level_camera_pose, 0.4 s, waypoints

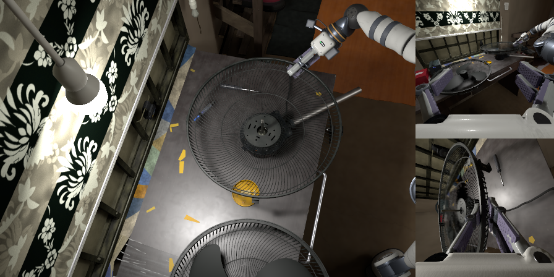R 124 1118 677, -74 58 -34, 35 76 55, 14. L 339 992 -152, -64 7 77, 77 10 63, 120. Camera 1262, -12 92 38, 99 13 0
R531780419426558466535576555014 L585748212436507577577510563120

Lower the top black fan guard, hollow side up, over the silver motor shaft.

R531782419426558464535577553000
